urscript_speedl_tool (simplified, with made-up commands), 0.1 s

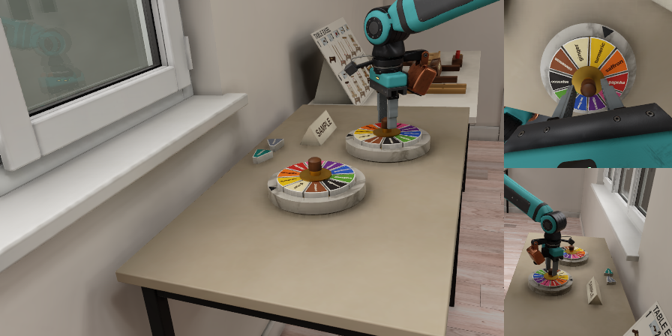R 290 375 1121, -1 100 0, -15 0 99, 47. Camera 447, -4 38 92, 99 10 0

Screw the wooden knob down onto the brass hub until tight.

speedl(in_tool([-0.001, 0.001, 0.000, 0.00, 0.00, 0.00]), a=5)
rq_move(131)
